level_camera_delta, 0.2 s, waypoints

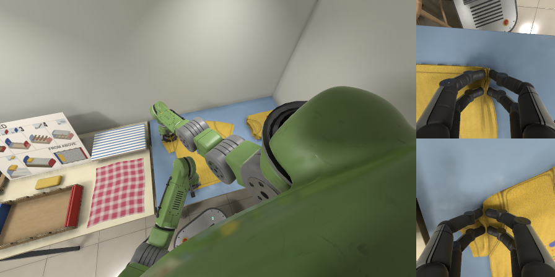R -234 803 504, 0 100 0, 95 0 30, 2, tips 18 -11 143, 18 7 142, -18 9 142, -18 -8 142. L -91 804 213, 0 100 0, -95 0 -31, 4, tips 18 12 143, 18 -8 142, -18 -10 143, -18 9 143. Base. Head -36 58. Camera 1596, 0 85 53, 100 0 0

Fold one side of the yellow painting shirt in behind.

R500499500500500500498t500501500i500499500m500498500r500502500 L500500500500500500496t500495499i500507499m500508498r500492498 B500500500
